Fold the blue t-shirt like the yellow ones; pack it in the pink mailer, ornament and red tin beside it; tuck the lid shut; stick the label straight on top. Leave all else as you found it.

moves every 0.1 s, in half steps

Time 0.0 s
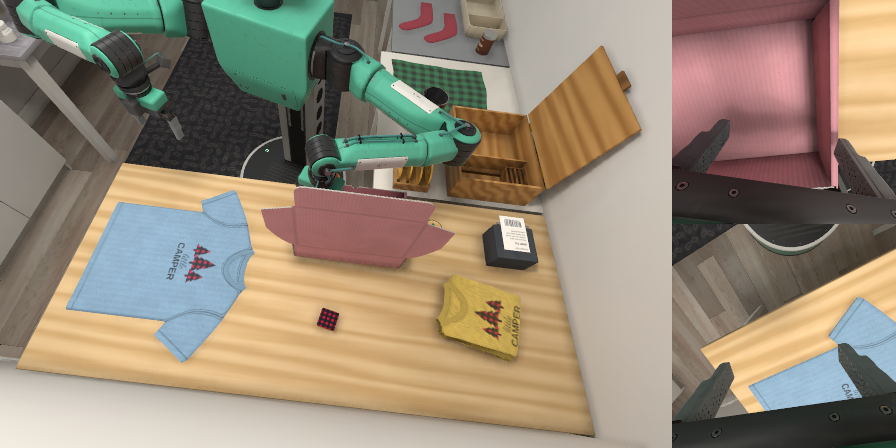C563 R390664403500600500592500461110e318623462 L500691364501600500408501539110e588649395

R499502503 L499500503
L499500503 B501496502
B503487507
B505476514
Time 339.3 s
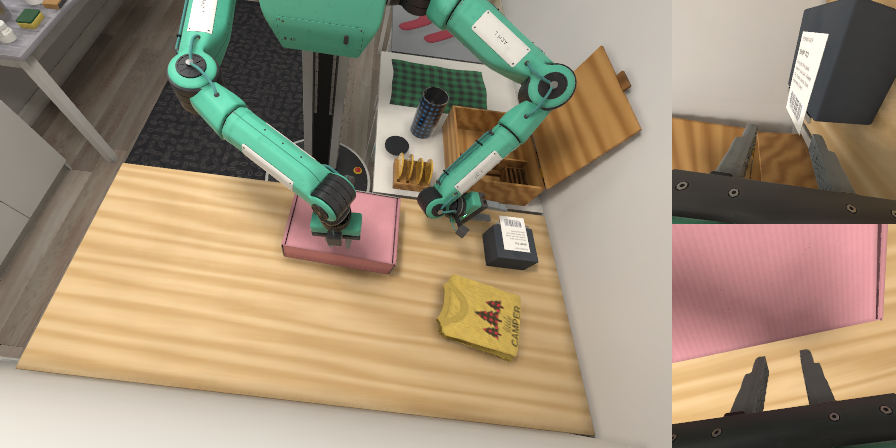C563 R512680328514599498598486485034e432612392 L632691363597522501478597500055e629616409

L499504503501500497500
L500508504500500496496
L500510504
L499508503500500496500
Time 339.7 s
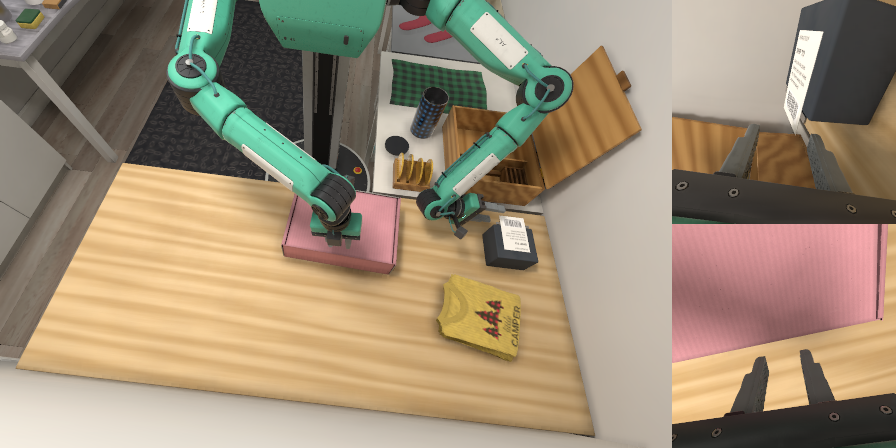C563 R512680328514599498598486485034e432612392 L633693363598520501480598500051e629617409

L501508502500500496494
L503508503500500496500
L504508505500500496500
L504508505500502496500
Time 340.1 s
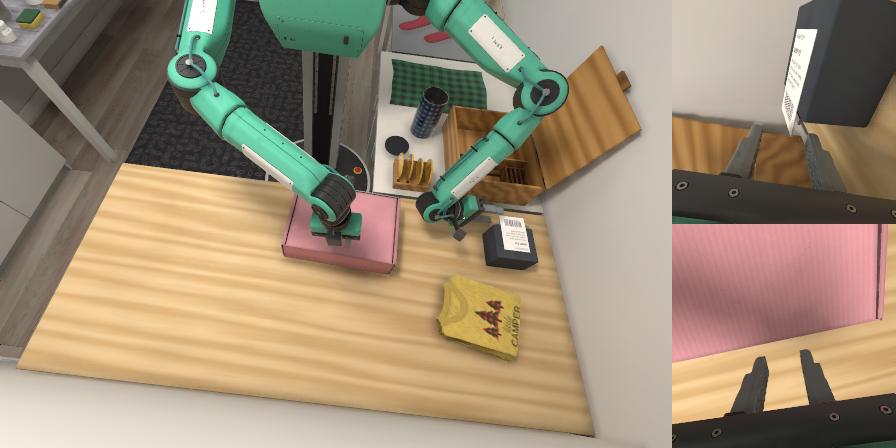C563 R512680328514599498598486485034e432612392 L634695363599517501483599500045e627619408

L504508505500502496494
L506506504500500496500
L508502503500500496500
L508502503498500496500
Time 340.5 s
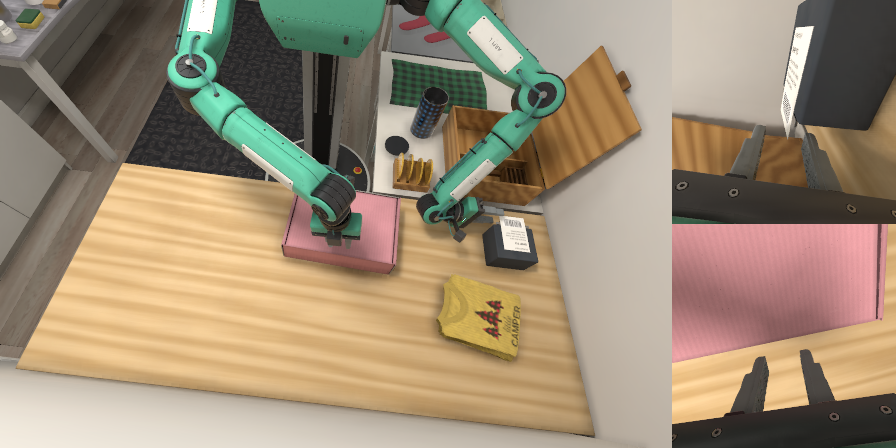C563 R512680328514599498598486485034e432612392 L635696363599513500487599501039e627620408

L508502503498500496500
L508502503501500497493
L508502503501500497500e490504492
L511502504e489504490
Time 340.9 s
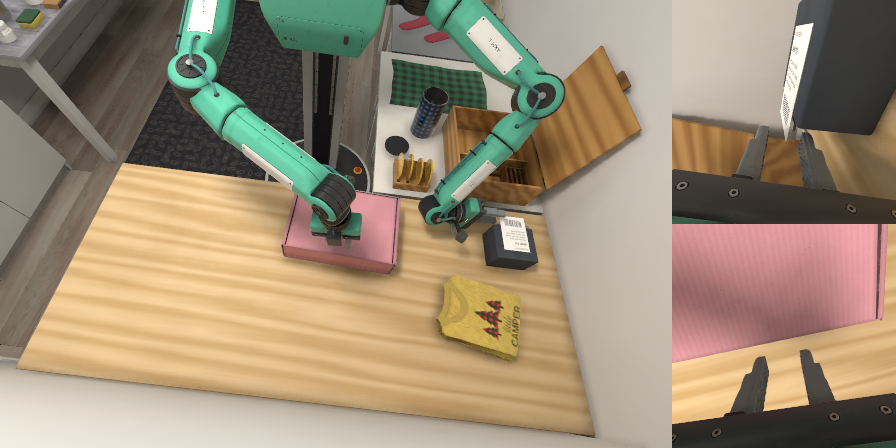C563 R512680328514599498598486485034e432612392 L638697363599511500489599501032e627620408

L510500502
L510500502
L509500505500500500496
L509500505
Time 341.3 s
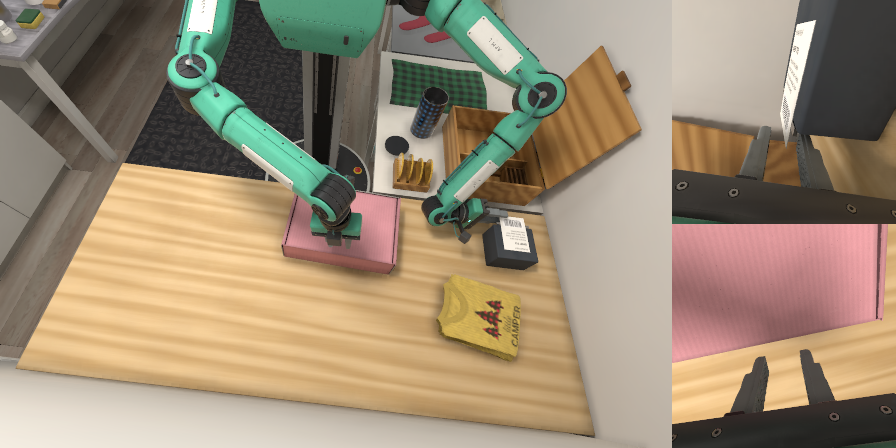C563 R512680328514599498598486485034e432612392 L640697363599511500489599501028e627620408

L508500503
L510502502
L508500503
L506500504
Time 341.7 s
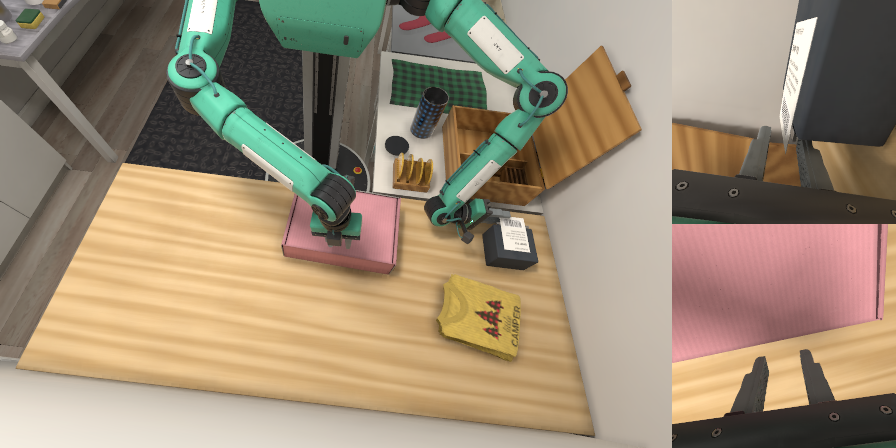C563 R512680328514599498598486485034e432612392 L642698363599511500489599501028e628620409

L503498503
hold
hold
L497500503499500498483
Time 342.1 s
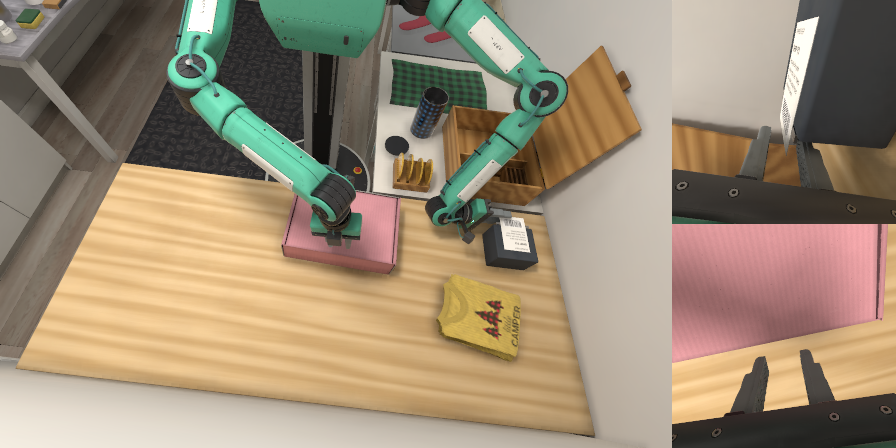C563 R512680328514599498598486485034e432612392 L643698363599511500489599501028e628620409

hold
hold
hold
L499498503500500500489
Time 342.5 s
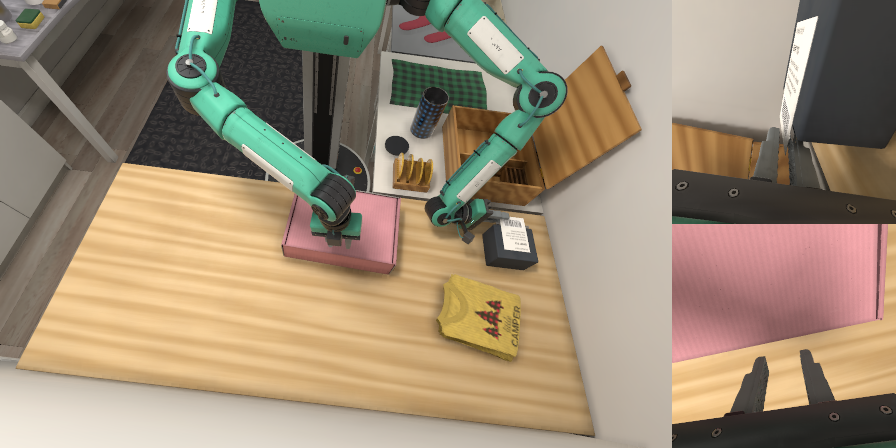C563 R512680328514599498598486485034e432612392 L643698363599511500489599500002e628620409

hold
hold
hold
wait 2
L499498503
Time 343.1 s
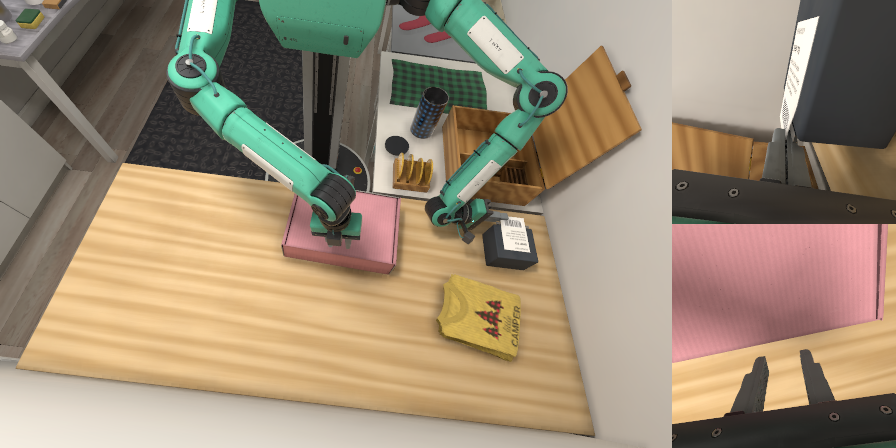C563 R512680328514599498598486485034e432612392 L643698363599511500489599500000e628620409

L499494503
L499490503501500502500
L499488503
L499488503
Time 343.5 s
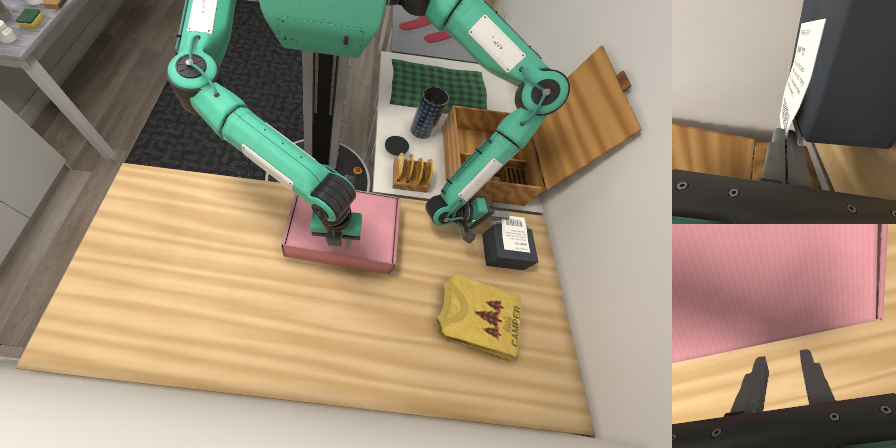C563 R512680328514599498598486485034e432612392 L643696363599512500488599501000e629619410

L497488503498500501500
L497488503
L499488503499500503500
L498488501
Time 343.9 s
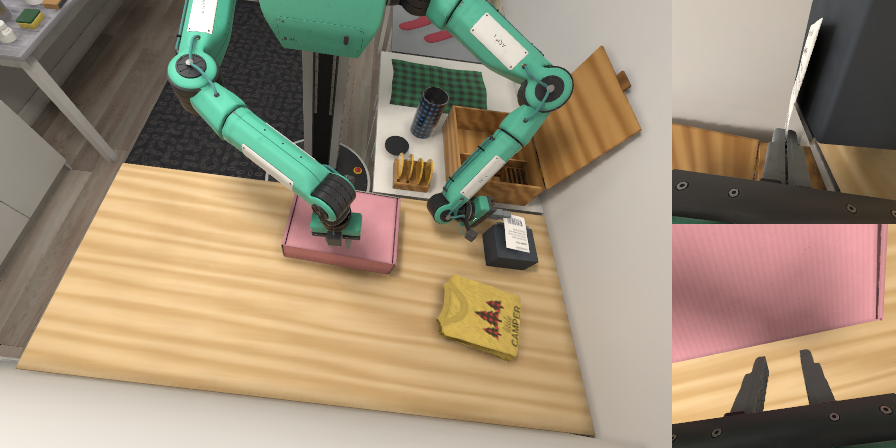C563 R512680328514599498598486485034e432612392 L643694363599513500487599500000e630617411

L496488502
L496488502
L498488501501500502500
L498488501501502502500
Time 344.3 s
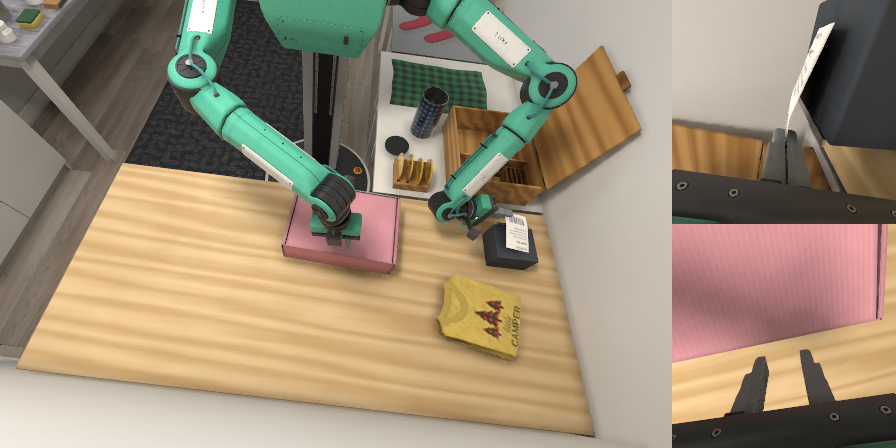C563 R512680328514599498598486485034e432612392 L643691362599514500486599500000e631616411

L499488503
L496488502499502503500
L498488501
L498488501
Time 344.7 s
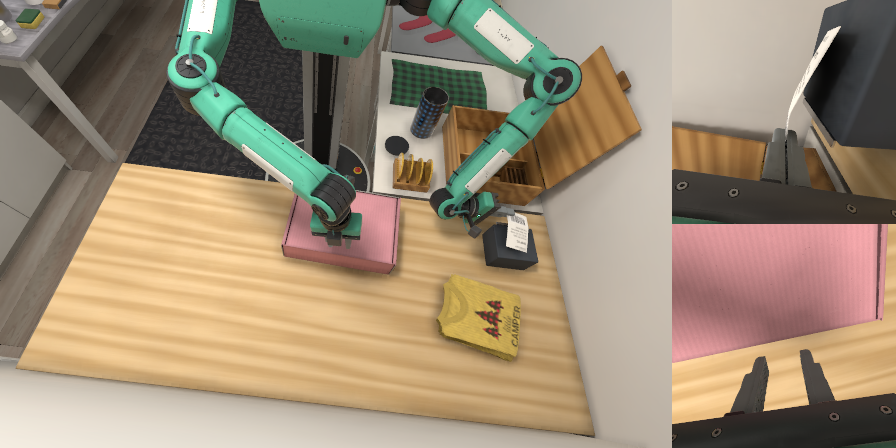C563 R512680328514599498598486485034e432612392 L643689362599516499484599500000e633614412

L498488501501500502500
L498488501501502502500
L496488502
L496488502
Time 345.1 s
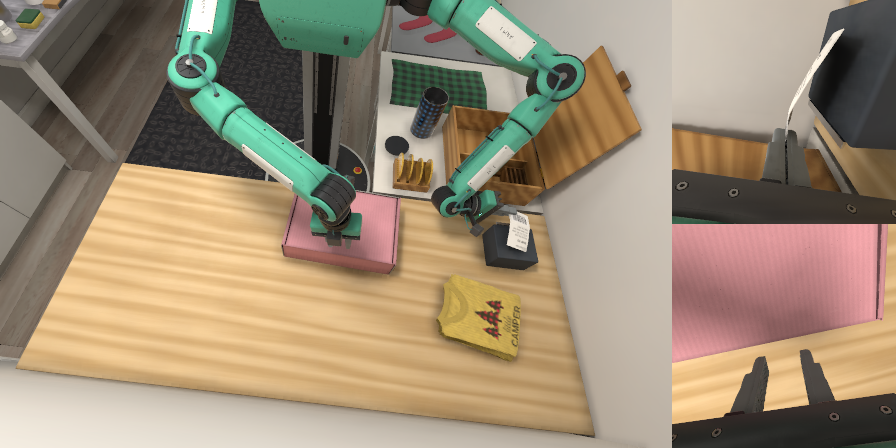C563 R512680328514599498598486485034e432612392 L643687362599517498483599501000e634612413

L497488499499500503500
L497488499
L498488501501502502500
L497492503501502502500
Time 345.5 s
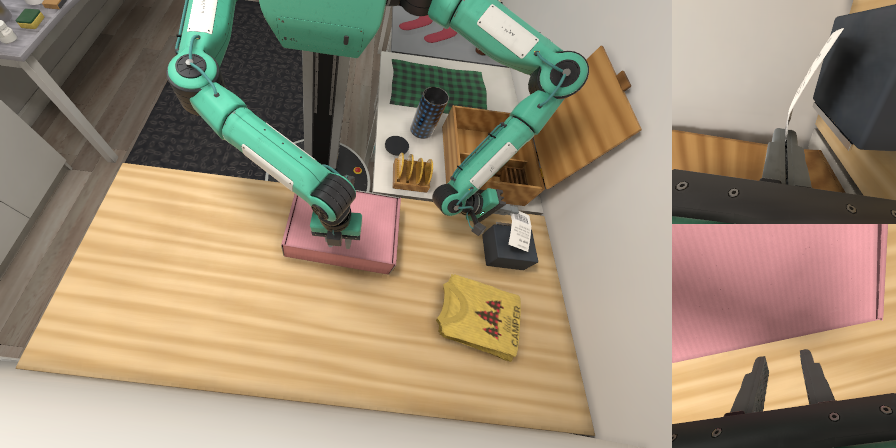C563 R512680328514599498598486485034e432612392 L642684361598518497482598501000e635611414

L497496503
hold
hold
R495498504502504499500 L496496502
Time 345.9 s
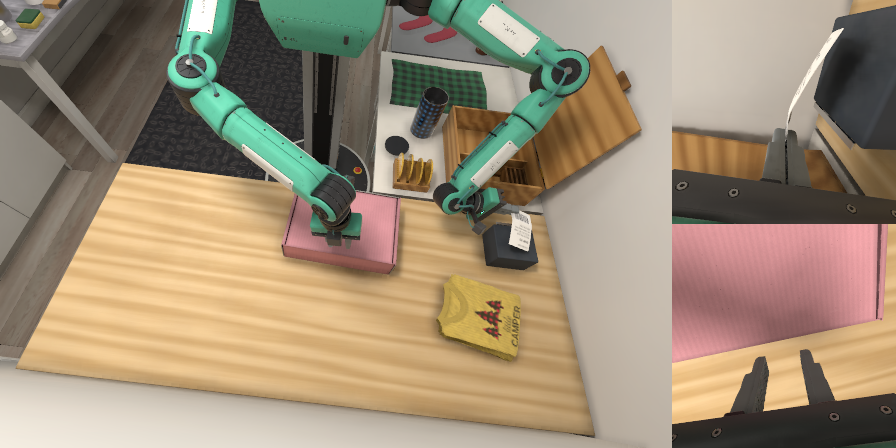C563 R512680328514599498598486485034e432612392 L642684361598519497481598501000e635610415

R494496507503508497500 L492492502500504500500e490500487
R492496510506512495500 L487488501498506501500e493492490
R491494513507516492500 L483486501499508503500e494496492
R491494513509520491500 L478484501501510502500
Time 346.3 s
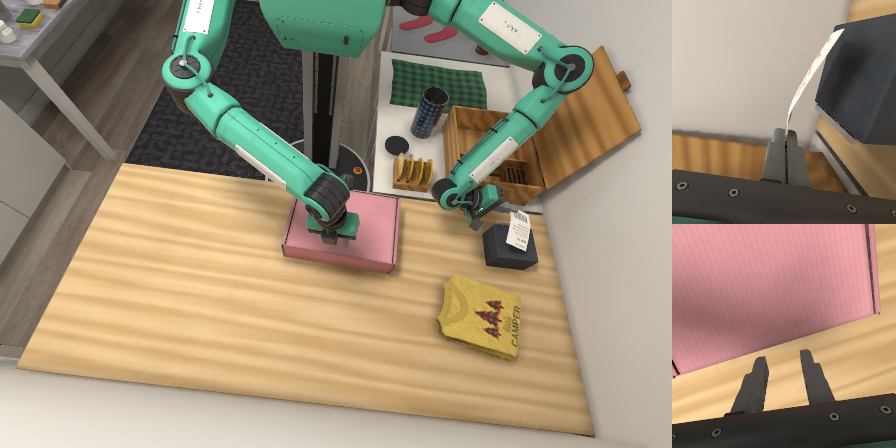C563 R511679330518598501595483474034e429613392 L640682361598520492480598502000e636608415

R489492514511522490500 L474482501501512502500
R488492517510524489500 L471482500501514502500
R488492517510524489500 L469484499501516502500
R485494516511524490500 L467484500501516502500
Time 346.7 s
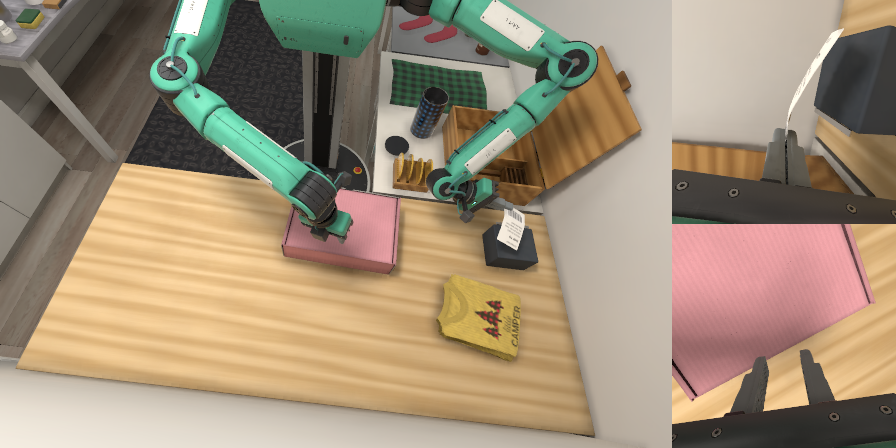C563 R508677332526596505587478456034e423615393 L633678360596522481479598505000e637606416

R488496517511524490500 L464486499500516500500
R489498518511526490500 L462490500500518500500
R486498517510526489500 L460492499501518502500
R486496517510524489500 L458492500500520500500
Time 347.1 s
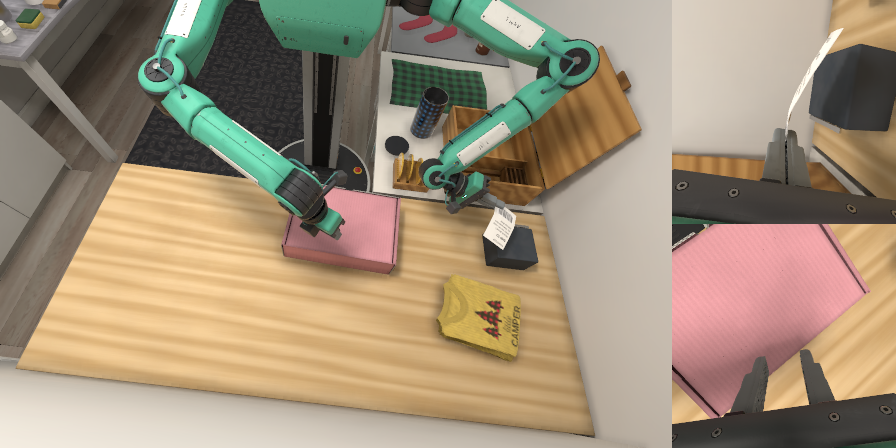C563 R506677335535594506575476439034e415617395 L626676359592523469479597508000e637605415

R485498520511524490500 L453494499498520501500e489498485
R486500522511524490500 L453494499500520500500e488496484
R487500519510524489500 L451494498500522500500e489498485
R487500519510524489500 L449496499501522502500
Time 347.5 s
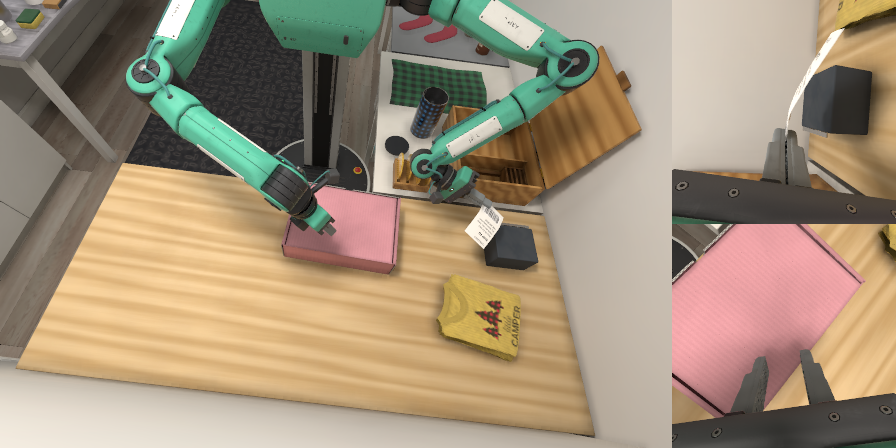C563 R504677339543590507561476424034e408620397 L615675359586523454480597511000e635604413

R486498522511524490500 L447496500501522502500e491508491
R486500522513524490500 L445496501500524500500e497516497
R485500520512524488500 L443496500500526500500e497518499
R486500522510524489500 L440496499501526502500e493512494
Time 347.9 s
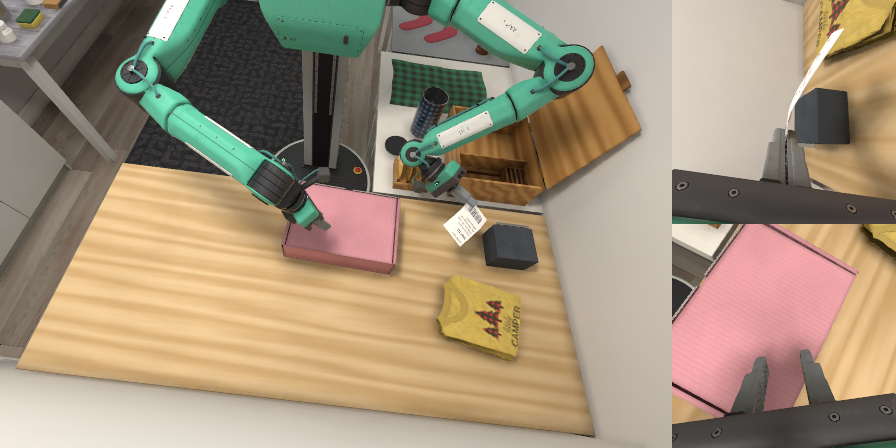C563 R501677343551586506544479413034e400623401 L604674358576524440482597515000e634606413

R486500522510524489500 L438498500501526502500e493514494
R485498520511524490500 L434498500501526502500e494520496
R488500521511524490500 L429498500500528500500e496528500
R490500520510522489500 L428498500500528500500
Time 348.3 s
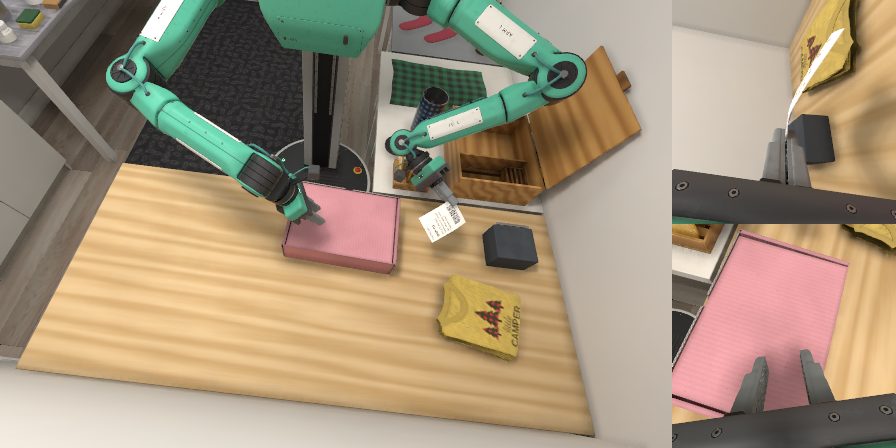C563 R499677347558581502526484405034e392626405 L590674358562525426484597519000e633611411

R488502521508522490500 L426498501503528501500
R490502520509520491500 L421498501501530502500e487516491
R490502520509518491500 L419500502501530502500e488520492
R491500518507518492500 L422504503500528500500
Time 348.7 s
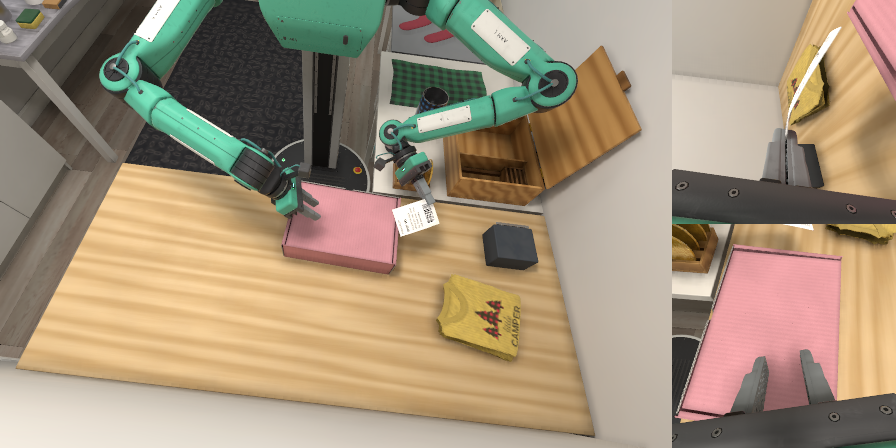C563 R496677351564577498510489401034e386629409 L573673357545526415488596524000e629614409

R492500517507518492500 L419504502500528500500
R492502517508516494500 L418506503500528500500
R492504517506514495500 L420506504500528500500e485520491
R493502514506512493500 L420506504500528500500e486522493
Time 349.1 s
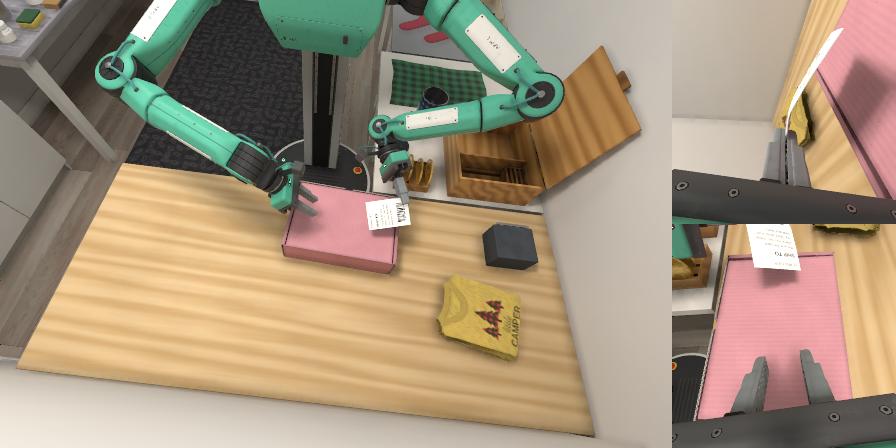C563 R495678354567574494498494400034e382631413 L556675357526527407493596526000e623618404

R495502513506512493500e503506501 L420508504500528500500e480514485
R495504513506512495500 L418508505498528501500e473506479
R495504513505512496500 L421508506498526501500e473504479
R495504513503510497500 L430508506500524500500e477502484
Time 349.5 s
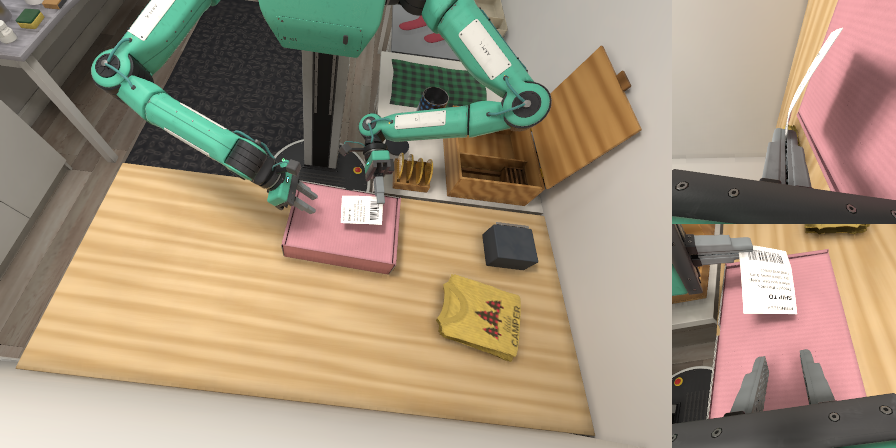C563 R495678356569572491489498401034e379631415 L539677358507526404498597526000e616621399

R496504511503506497500 L441506505500520500500e483500488
R498502510503504497500 L455504503500514500500
R499502507502504499500 L469504504500510500500
R497500503 L482502504500506500500
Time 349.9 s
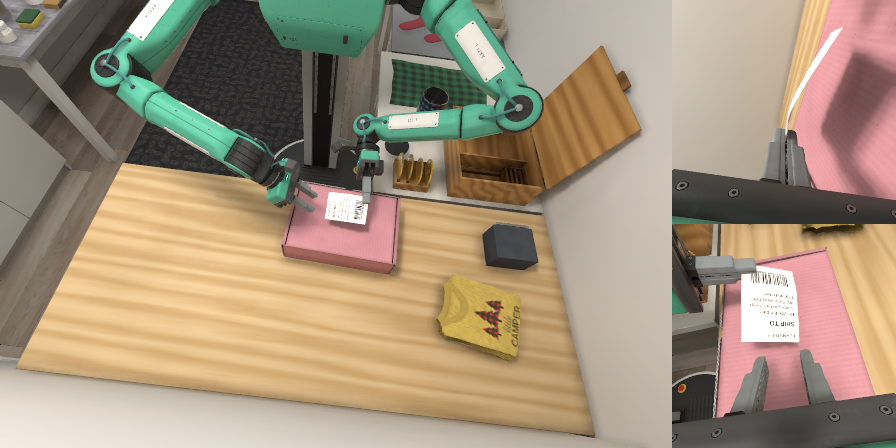C563 R495679357570571490486500401034e377632416 L531677358498526404501597526000e612622397

hold
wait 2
L496500502
L496502502499500498500
L497502503498502496500
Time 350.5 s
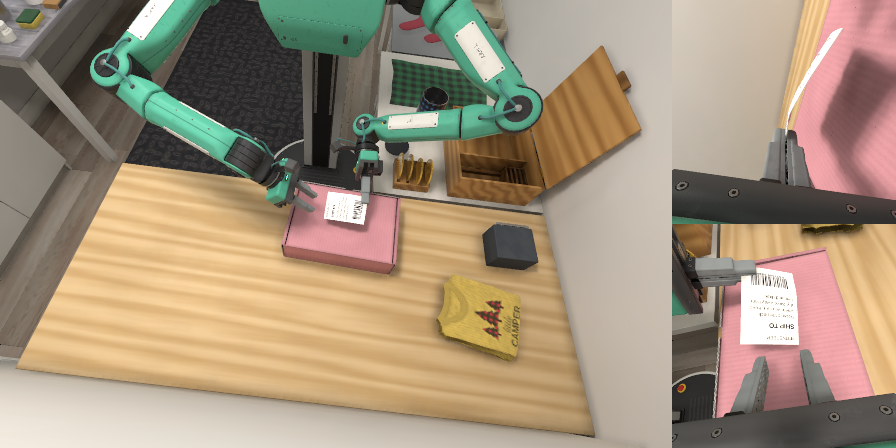C563 R494679357570571490486500401034e377632416 L530678358498526404501597526000e612622396

L499504503496502495500
L499506503493502494500e508508507
L498510505492502493500e507516510
L498510505490502489500e507518510
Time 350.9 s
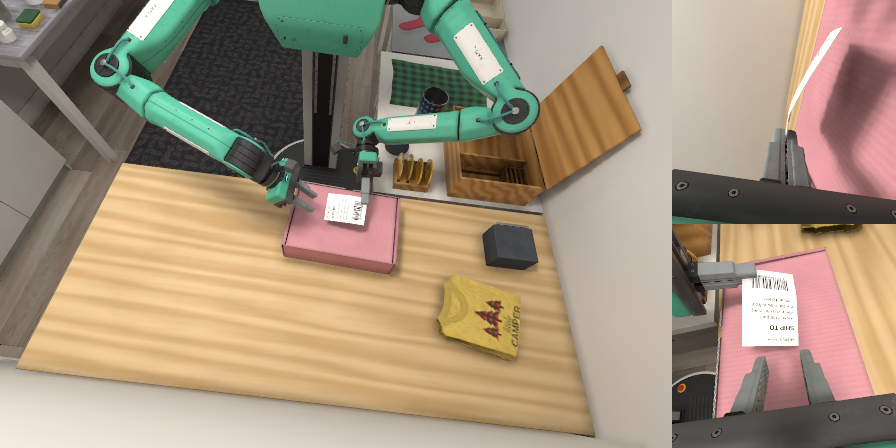C563 R494679357570571490486500401034e377632416 L531679358497522403506597522000e611625397

L497510503490504487500e508520512
L499512503490504489500e508518512
L500512504490504489500e508516512
L498510505493502490500e508514512
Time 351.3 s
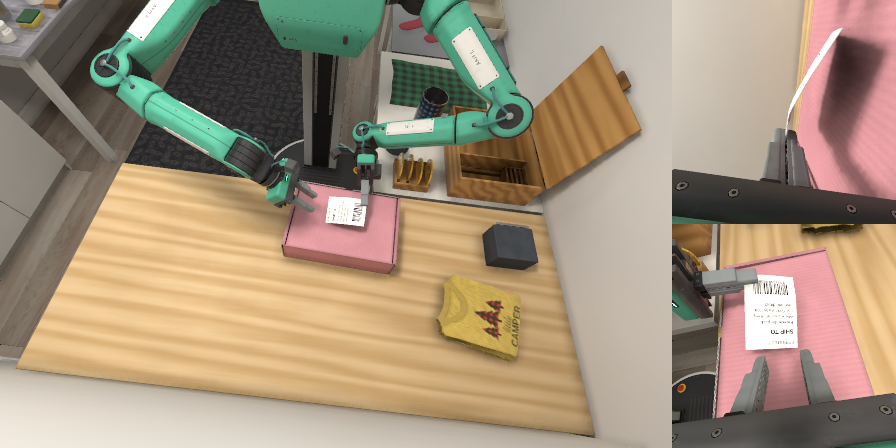C563 R494679357570571490486500401034e377632416 L531681359496516401515598515000e612629399

L497506503494502492500e507510510
L497504503495502494500
L499504503
hold
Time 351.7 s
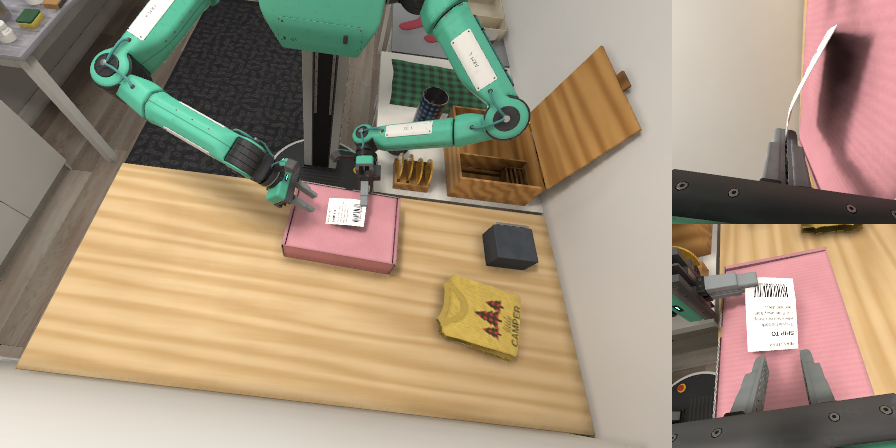C563 R494679357570571490486500401034e377632416 L531683359496513401520597512000e612631400

hold
hold
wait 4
L499502503
L499504503497500499500
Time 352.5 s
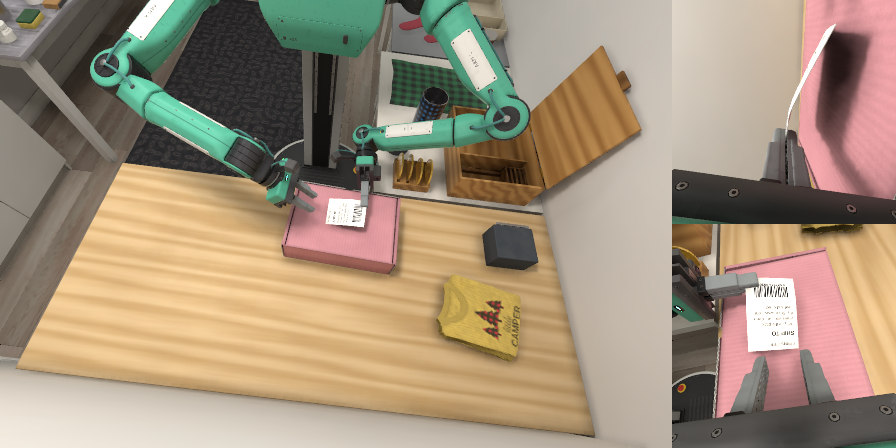C563 R494679357570571490486500401034e377632416 L531683359496513401520597511000e612632400

L497506503
L498508505497500499500
L498510505
L498510505499502498500
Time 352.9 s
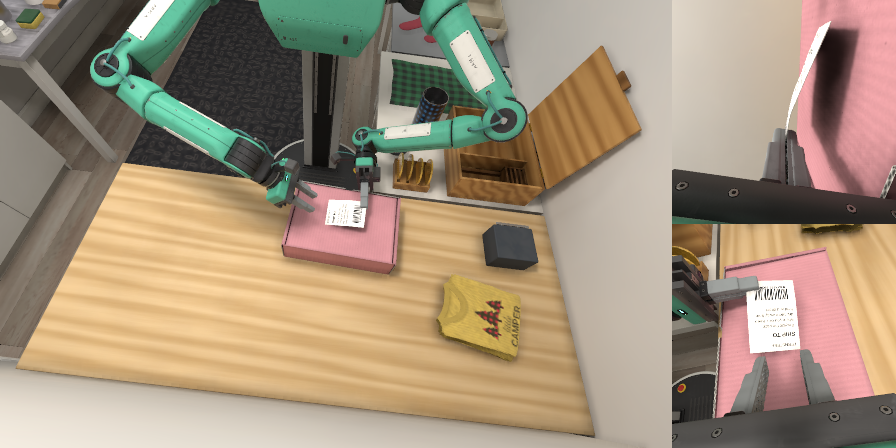C563 R494679357570571490486500401034e377632416 L531685359496511401520597510000e611633400

L498510505e510508511
L500512504499500498500e511514515
L501512502e511514515
L499510503e510510513
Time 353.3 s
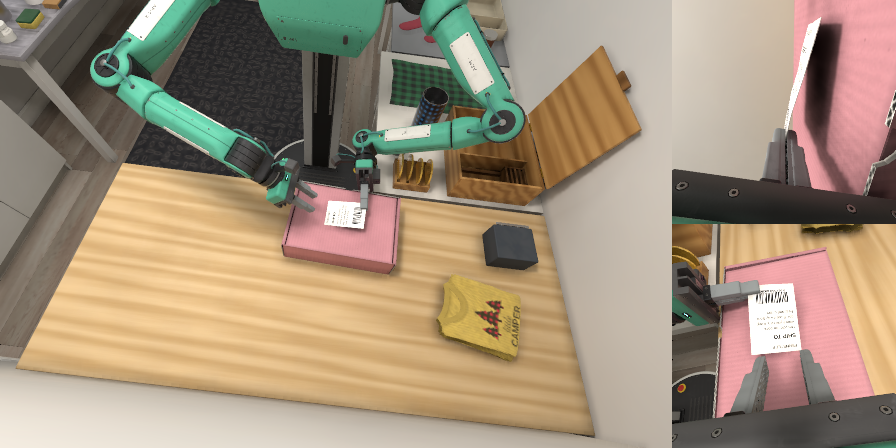C563 R494679357570571490486500401034e377632416 L532687359496511401521597510000e612636402

L500510504
L500510504
L499508503
hold
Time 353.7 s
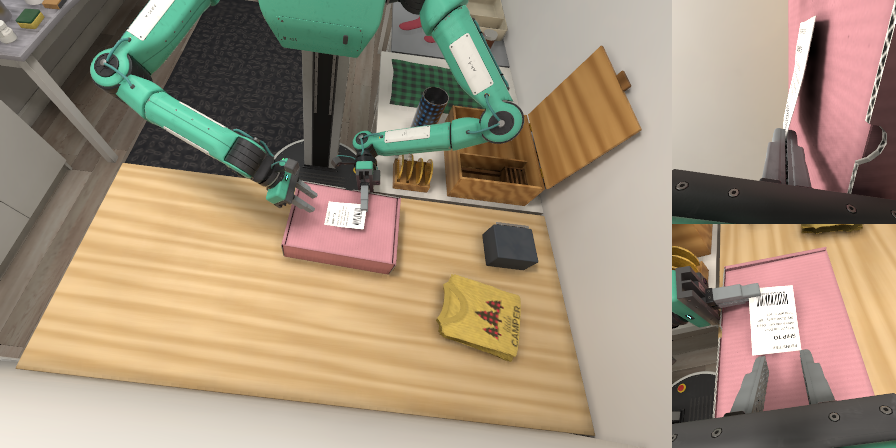C563 R494679357570571490486500401034e377632416 L532689359496511401521597510000e612638403

hold
R502502504501500502500
R507504506501500506503
R514504507501502511500
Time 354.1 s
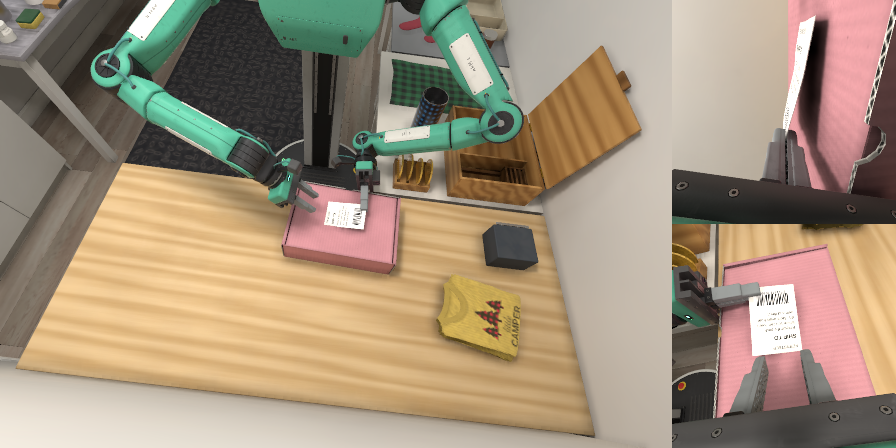C563 R496679357567573490485500401037e378631415 L532689359496511401521597510000e612638403

R519506507502502514506
R521512508502502519500
R525516506504502522503
R525520506504502522500
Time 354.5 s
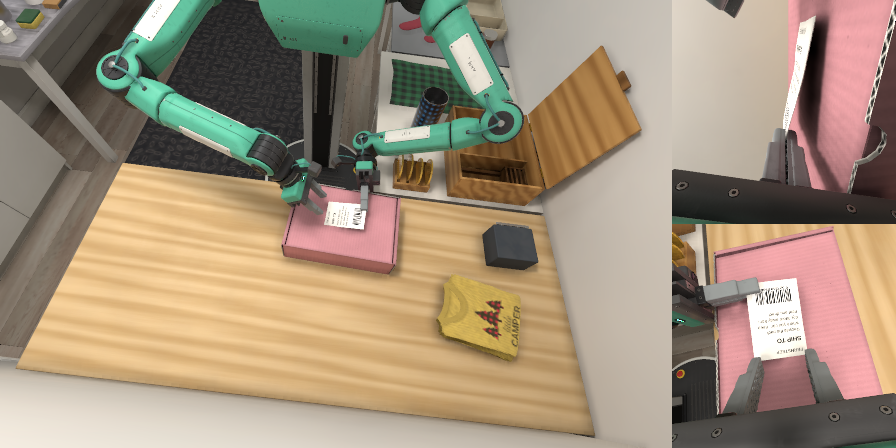C563 R501682358556582491484501401044e385628409 L532689359496511401521597510000e612638403

R526522508503502521500
R523528507501500517500
R522530505501500511500
R515530504501500506500
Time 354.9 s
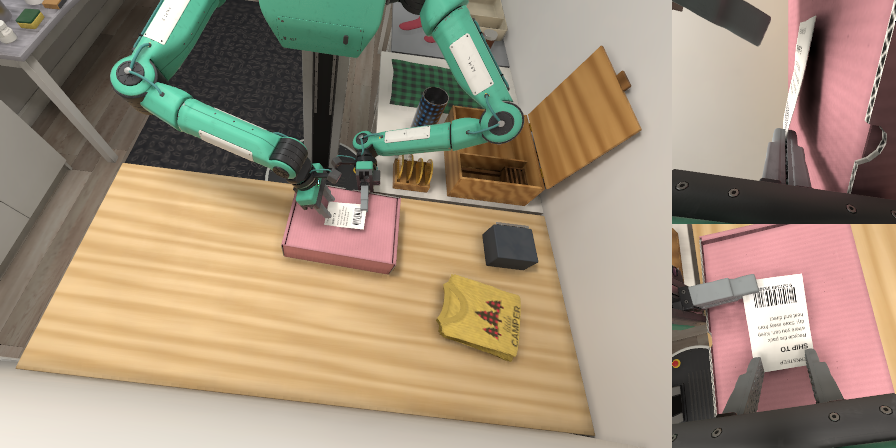C563 R506688359547588492483500401044e394626404 L532689359496511401521597510000e612638403

R508526503
R503520503
R501516502
hold
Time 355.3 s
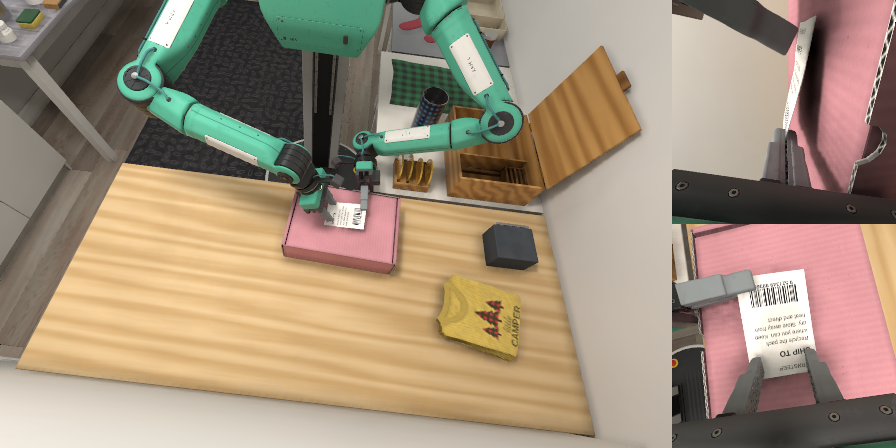C563 R507692358546589493483500401044e397629403 L532689359496511401521597510000e612638403

R499502503
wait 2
R499502503
R499506503
R497508503
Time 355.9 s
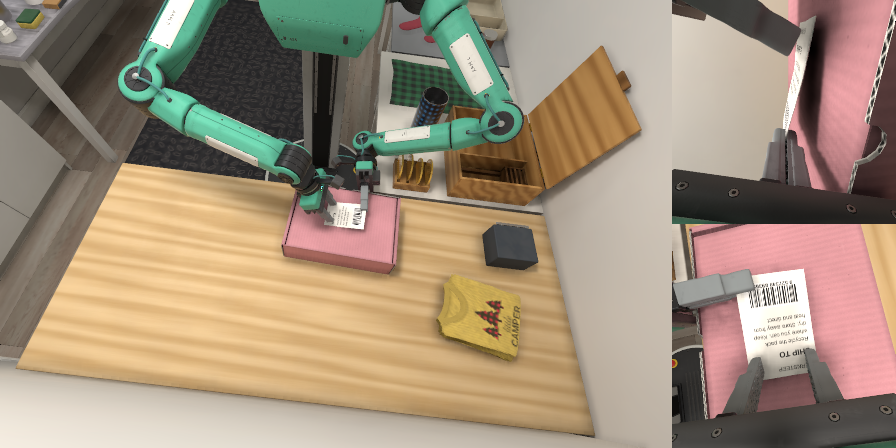C563 R508693358546588493483500401044e397629404 L532689359496511401521597510000e612638403

R497510503
R497510503
R499508503
R499508503
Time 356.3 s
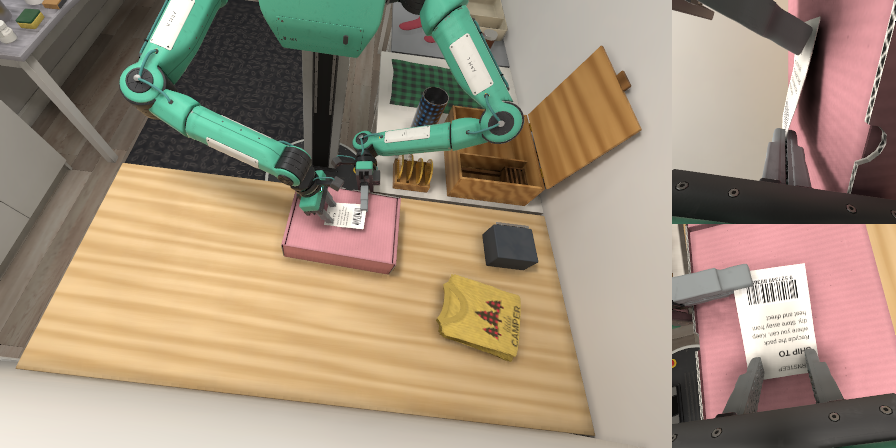C563 R508695358546588493483500401044e398630404 L532689359496511401521597510000e612638403

R499508503
R497508503
R497510503
R497500503
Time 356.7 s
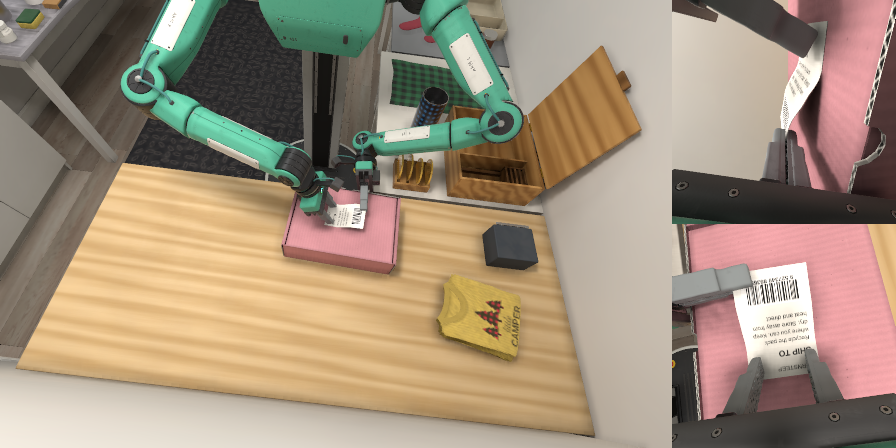C563 R508695358546588492483500401044e398631404 L532689359495511401521597510000e612638403

R497498503
hold
hold
hold
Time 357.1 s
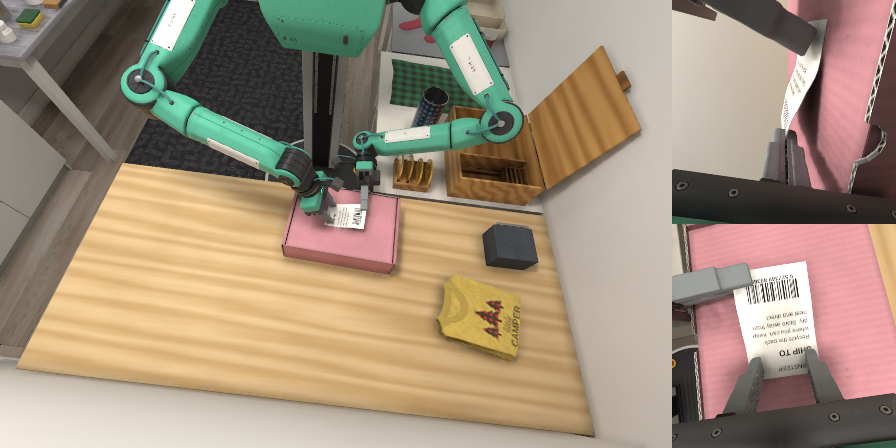C563 R508695359546588492483500401044e398630404 L532689359495511401521597510000e612638403

hold
hold
hold
hold
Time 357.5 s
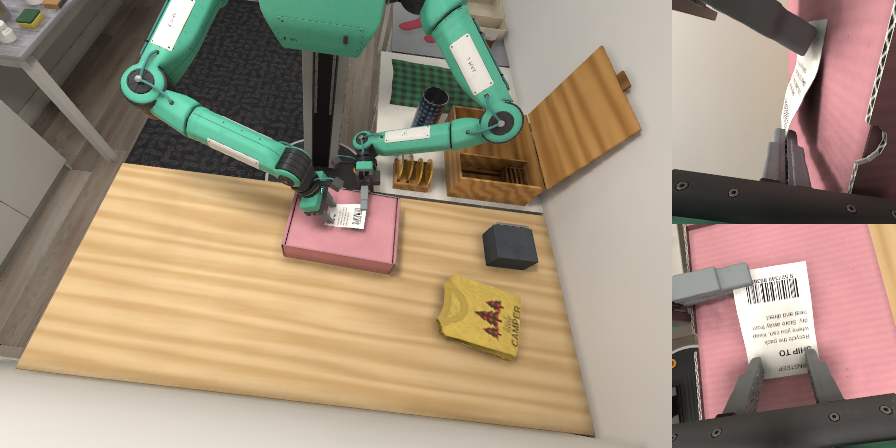C563 R508695359546588493483500401044e398630404 L532689359496511401521597510000e612638403

hold
hold
hold
R497504503
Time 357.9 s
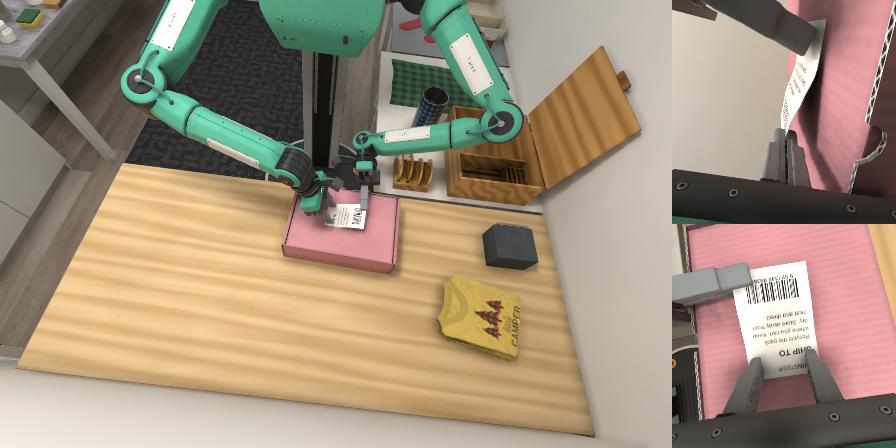C563 R508695359546588493483500401044e398630404 L532689359496511401521597510000e612638403

R497506503
R497508503
hold
R496508502
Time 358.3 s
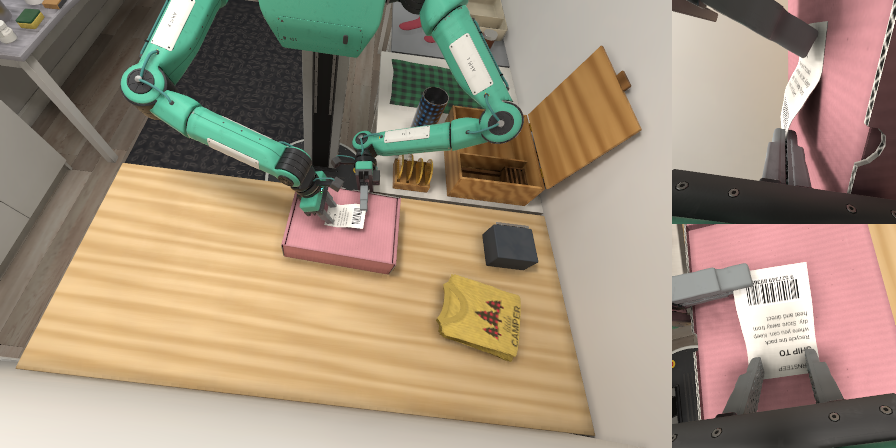C563 R508695359546588492483500401044e398631404 L532689359495511401521597510000e612638403

hold
hold
hold
hold
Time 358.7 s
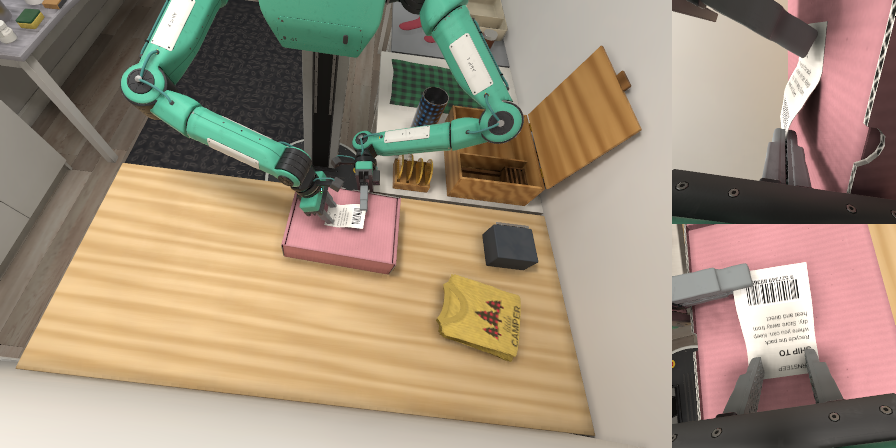C563 R508695358546588492483500401043e398631404 L532689359495511401521597510000e612638403

L499496503500500500510
L499494503500500500515
L499494503
R497506503500502500503 L499494503
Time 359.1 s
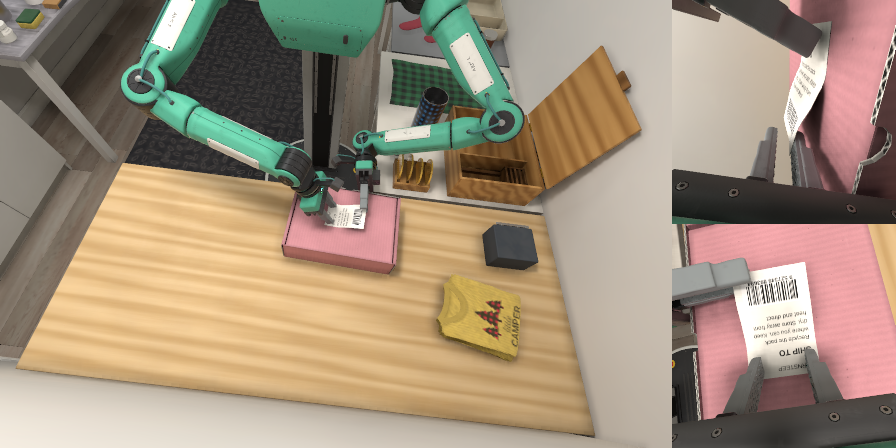C563 R508695358546588492483500401043e398631404 L532689359495511401521597510015e613637403

R497506503500502500503 L499494503
hold
hold
hold
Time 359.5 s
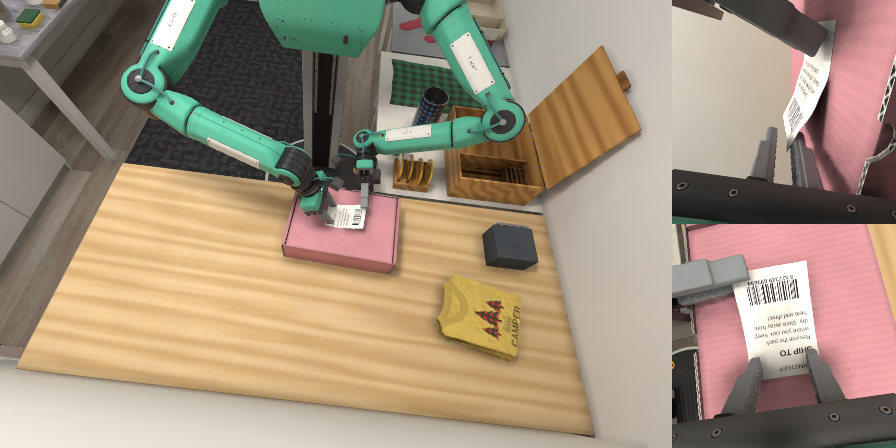C563 R508695359547588491483500402046e397631404 L532688359495511401521597510015e613637403

hold
L499500503
L503500505
L506500508
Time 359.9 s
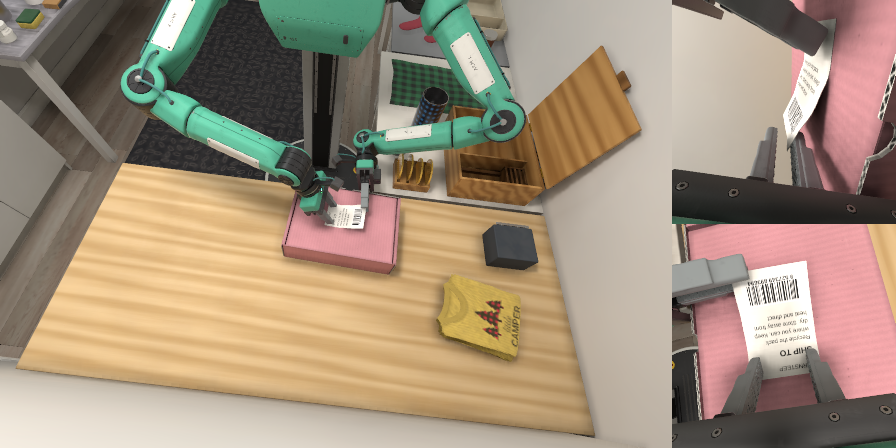C563 R508695359547588492483500402046e397631404 L532688360495511401521597510015e613637404

L509500509
L512500512
L515500513
R496508502 L517500512503500501500
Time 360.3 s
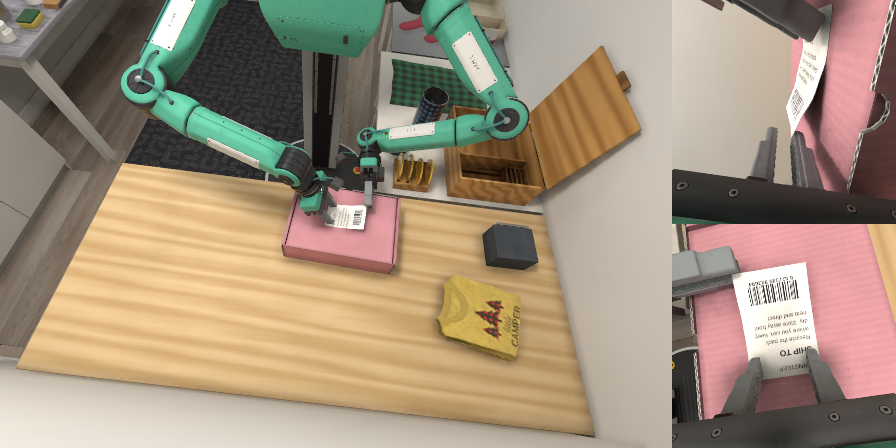C563 R508695359547588492483500402046e397631404 L535688362495511401521597510015e616636405

L514500511505502502500
R496506502 L514500511508502503500
L514500511511502504500
L511500510511502504500
